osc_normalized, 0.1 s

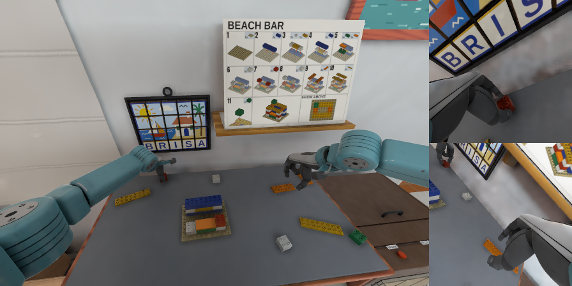R 445 -377 153, 0 0 -100, 100 0 0, 26, tips 15 18 124, 15 75 125, 6 44 74. L 710 60 35, 1 -13 -99, -99 -12 0, 15, tips 15 -25 124, 16 -67 125, 6 -44 73. Base. Head -16 34. Camera 167 -25 547, 80 -23 -56, -28 -96 0

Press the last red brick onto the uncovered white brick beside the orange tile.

[0.000, 0.000, 0.000, 0.000, 0.000, 0.000, 0.46, 0.000, 0.000, 0.000, 0.000, 0.000, 0.000, 0.000, 0.000, 0.000, -0.063, -0.026, 0.045, -0.004, -0.012, -0.027, 1.00, 0.000, 0.000, 0.000, -0.005, -0.006, 0.004, -0.005, 0.000, -0.006, 0.000, 0.000, 0.000, 0.000, 0.000]
